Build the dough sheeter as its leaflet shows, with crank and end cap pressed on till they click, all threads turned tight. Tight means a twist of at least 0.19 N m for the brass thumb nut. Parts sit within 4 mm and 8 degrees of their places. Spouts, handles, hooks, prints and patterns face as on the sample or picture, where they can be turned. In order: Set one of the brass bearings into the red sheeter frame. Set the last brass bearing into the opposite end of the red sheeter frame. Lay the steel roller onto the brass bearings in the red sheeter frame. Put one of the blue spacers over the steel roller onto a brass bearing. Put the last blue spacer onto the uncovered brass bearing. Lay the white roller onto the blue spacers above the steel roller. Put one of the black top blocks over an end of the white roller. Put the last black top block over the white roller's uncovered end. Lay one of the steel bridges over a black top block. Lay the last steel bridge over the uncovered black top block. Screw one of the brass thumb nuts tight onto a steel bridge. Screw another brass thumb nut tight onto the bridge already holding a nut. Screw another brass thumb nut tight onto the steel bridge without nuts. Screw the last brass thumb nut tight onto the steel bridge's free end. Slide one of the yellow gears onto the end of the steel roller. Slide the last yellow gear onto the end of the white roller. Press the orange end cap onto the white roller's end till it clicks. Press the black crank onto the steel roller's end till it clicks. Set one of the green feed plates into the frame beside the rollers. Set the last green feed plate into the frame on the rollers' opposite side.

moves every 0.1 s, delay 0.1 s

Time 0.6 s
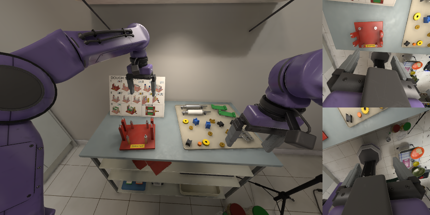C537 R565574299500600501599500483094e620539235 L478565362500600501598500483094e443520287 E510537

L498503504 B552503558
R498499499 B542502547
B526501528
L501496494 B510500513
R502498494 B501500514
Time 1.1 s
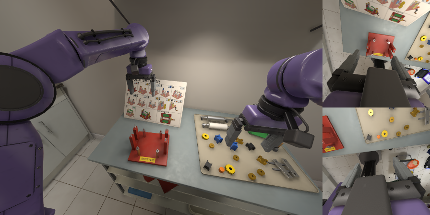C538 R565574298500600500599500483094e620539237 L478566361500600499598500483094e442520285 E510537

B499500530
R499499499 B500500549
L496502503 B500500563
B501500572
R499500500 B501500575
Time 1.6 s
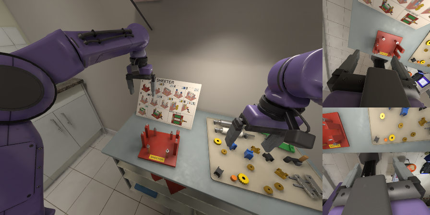C538 R565574298500600500599500483094e620539235 L478566362500600500598500483094e444520287 E510537

B501500572
B500500564
B500500552
B501500536
B501500518
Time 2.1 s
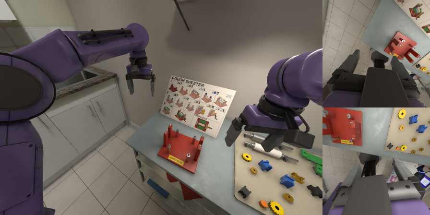C537 R565574298500600500599500483094e620539238 L478566362500600500598500483094e442520286 E510537

R502500499 L502500500
L503500500
hold
hold
hold
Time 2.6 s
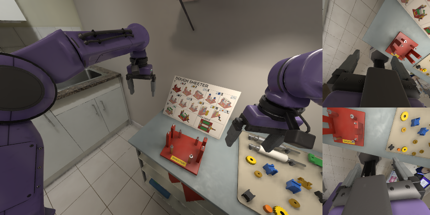C537 R565574298500600500599500483094e620539238 L478566362500600500598500483094e442520286 E510537

hold
R500497500 L500497500
R500492500e500492500 L500492500e500492500
R500484500e500484500 L500484500e500484500
R500477500e500477500 L500477500e500476500
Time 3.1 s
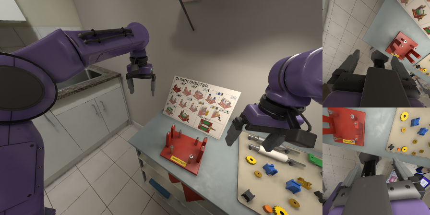C537 R565574298500600500599500483094e620539238 L478566362500600500598500483094e442520286 E510537

R500471499e499473499 L500471499e501474500
R500468499e498471499 L500468499e501474500
R500470500e499472499 L500470500e501474500
R500473500e500474500 L500473500e500474500
R500475500e500474500 L500475500e500474500
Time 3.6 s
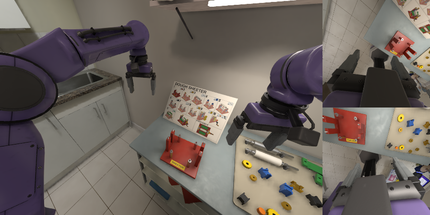C537 R565572298500600500599500483094e619539238 L478564362500600500598500482094e443521286 E510537

R500475500e500474500 L500475500e500474500
R500475500e500474500 L500475500e500474500
R499473500e500474500 L500473500e500474500
R499474500e500475500 L500474500e500474500
R500475500e500475500 L500475500e500474500
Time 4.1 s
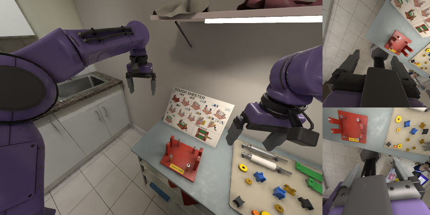C537 R565572298500600500599500483094e619539238 L478564362500600500598500483094e443521286 E510537

R500475500e500475500 L500475500e500474500
R500474500e500474500 L500474500e500474500
R500476500e501475500 L500476500e499474500
R500483499e502480501 L500483499e498476500
R500491499 L500491500e498485500
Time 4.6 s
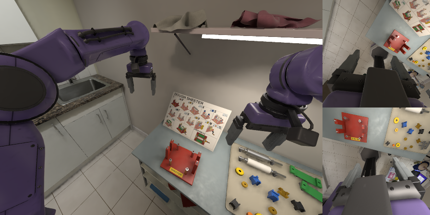C537 R565573299500600500599500483094e619539238 L478565362500600500598500483094e443521286 E510537

R500497500 L500497500e499493500
Le500499500
hold
hold
hold
E494501
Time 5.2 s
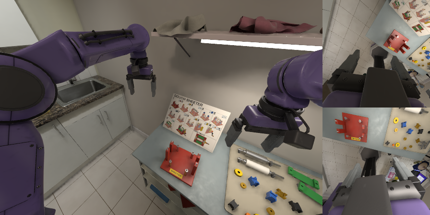C537 R565575298500600500599500483094e620539238 L478566362500600500598500483094e442520286 E510537

E473502
E440505
E404508
E375511
E360512
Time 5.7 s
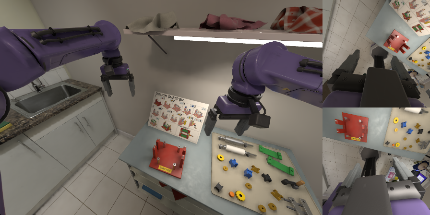C539 R546574312500600500600500507094e614539267 L447566353500600500600500506094e430520271 E496539

E361512
E378511
E410508
hold
hold
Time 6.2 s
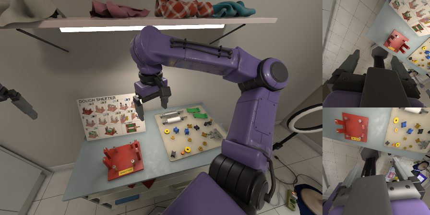C542 R489573324500600500577500564094e570538327 L384565299500600500577500564094e419518223 E461542

hold
hold
hold
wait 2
R503503503500499500500 L496500495
R506507508500497501500 L491500490
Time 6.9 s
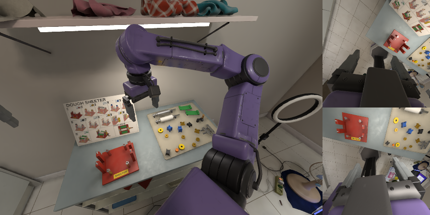C542 R484573324500600500573500568094e565538331 L381565293500600500574500568094e419518219 E458542

R513514516501495501500 L481500479
R519521524501492502500 L473500471
R526530533502489502500 L465499463
R531537540502486503500 L463500460
R535542545503485503500 L466499463
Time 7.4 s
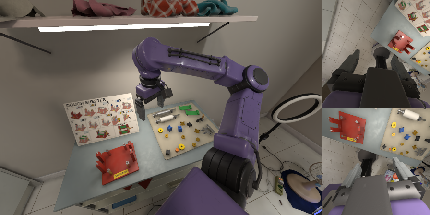C542 R491581333497600501566501575094e572546333 L371565282500600500574500568094e416518213 E458542

R537545547503484503500 L472500470
R537546548503484503500 L481500479
R537548548502484503500 L487500486
R536548548502485504500
R536548547502485504500
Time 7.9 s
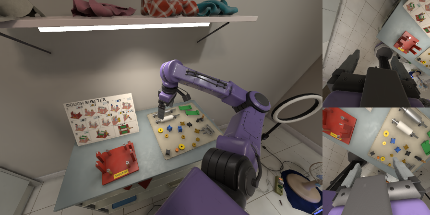C542 R509603355490599503544502590094e590574329 L360565271500600500574500568094e412518205 E458542

R536549546502485504500
R536549546502485503500
R536550545502485503500
R535550545503485503460
R534551544502485504460
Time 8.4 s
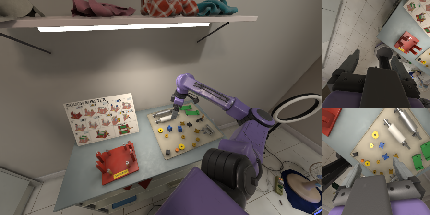C542 R523623373485599502524502597089e596585323 L360564271500600500574500568094e411518205 E458542

R534552544502485504477
R532554541502486504500
R529556538502488503500
R522555530502491502500
R516551522502494501500
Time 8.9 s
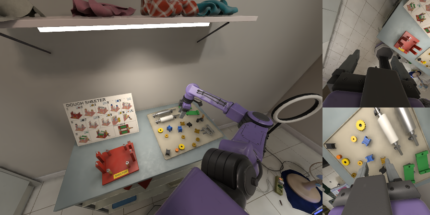C542 R536647391479598499503502600051e596589322 L360564271500600500574500568094e411518205 E458542

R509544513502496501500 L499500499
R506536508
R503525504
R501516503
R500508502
